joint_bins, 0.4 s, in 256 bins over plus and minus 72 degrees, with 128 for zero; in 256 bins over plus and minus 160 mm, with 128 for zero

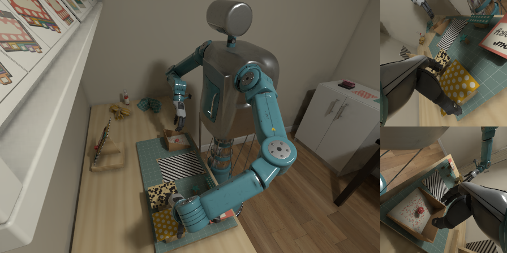R joints 48 39 -78 135 -142 62 172, 299 -25 932, 31 2 -95, -5 100 1, 50, tips 15 14 124, 21 79 125, 4 79 125. L joints 37 69 -44 69 117 -71 -110, 428 466 898, 21 0 -98, -4 100 0, 96, tips 15 16 121, 21 -110 122, 4 -111 123. Torso joints 369. Base. Camera 491 807 1550, -25 -77 -59, -96 29 3

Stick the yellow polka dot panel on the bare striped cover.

128 128 128 128 128 128 128 134 128 128 128 128 128 128 128 128 128 129 123 128 121 126 128 124 255 128 128 128 128 128 128 128 128 128 128 128 128 128
